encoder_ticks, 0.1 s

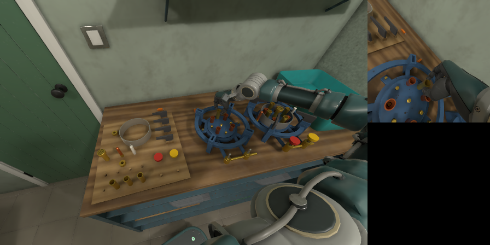R joints 56 93 -66 108 75 -43 21, 481 -430 116, 2 0 -100, 100 1 2, 10, tips 15 29 124, 16 64 126, 6 45 63, -10 42 56, -22 42 51. Torso joints 723. Base. Head -28 48. Camera 122 -43 583, 59 -31 -75, -47 -88 0
2682,3110,1294,3277,2905,1557,2288,10,15,29,124,16,64,126,6,45,63,-10,42,56,-22,42,51,723,0,0,2048,1730,2594

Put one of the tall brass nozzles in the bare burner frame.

2693,3121,1312,3286,2927,1531,2276,16,15,25,124,16,68,125,6,44,69,-10,40,60,-21,40,56,723,0,0,2048,1730,2594
